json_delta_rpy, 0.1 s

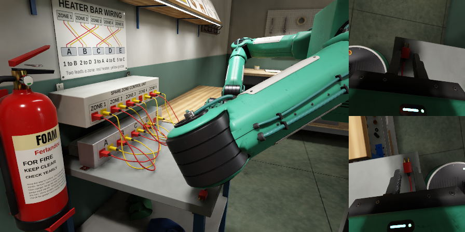R 396 -244 55, 0 -51 -86, -100 0 0, 27. L 399 240 54, 0 50 -86, 100 -1 0, 27. Base. Camera 272 812 424, 35 -89 -30, -93 -38 3

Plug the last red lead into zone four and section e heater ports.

{"right": {"position": {"x": -0.4, "y": -1.6, "z": -4.3}, "rotation": {"roll": 0.1, "pitch": -0.2, "yaw": -0.3}}, "left": {"position": {"x": -0.5, "y": 0.5, "z": -4.3}}}
